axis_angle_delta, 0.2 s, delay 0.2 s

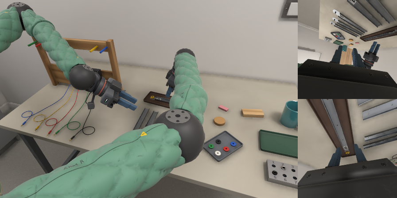R 886 282 85, -19 29 -94, -83 -56 0, 40. L 644 164 200, 69 -34 -64, 45 89 0, 31. Camera 445 -411 679, 33 72 -61, 88 -47 -8

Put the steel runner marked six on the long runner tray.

right position: -1.8 -1.1 3.3; rotation: 0.51 0.84 0.17 0.2
left position: 0.0 0.0 0.0
